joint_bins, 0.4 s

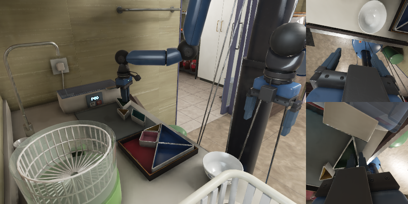R joints 37 3 88 0 -90 18, 375 -441 42, 0 0 -100, -83 -56 0, 14. L joints 4 -23 138 0 -114 -4, 275 230 186, 0 0 -100, 0 -100 0, 94. Torso joints 816. Base. Camera 800 427 473, -52 -74 -43, -82 58 -1

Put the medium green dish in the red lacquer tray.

129 128 127 128 128 127 1 128 128 128 128 128 128 255 128 128 128 128
